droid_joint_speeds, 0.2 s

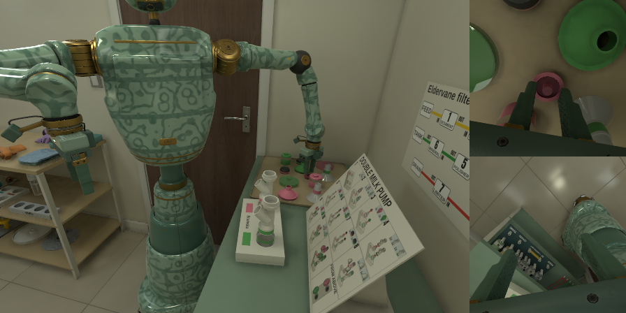R joints 87 46 -92 111 116 -103 157, 420 -197 1091, 1 1 -100, -87 -50 -1, 80. L joints 45 92 -119 83 128 -19 -15, 94 631 845, -1 0 -100, -27 96 0, 28. Torso joints 464. Base. Camera 976 12 1366, -88 25 -40, 27 96 0

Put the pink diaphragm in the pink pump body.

[0.00, 0.00, 0.00, 0.00, 0.00, 0.00, 0.00, 0.27, -0.04, -0.16, -0.08, -0.17, 0.41, 0.08, -0.37, 0.74, 0.000, 0.000, 0.000, 0.00]
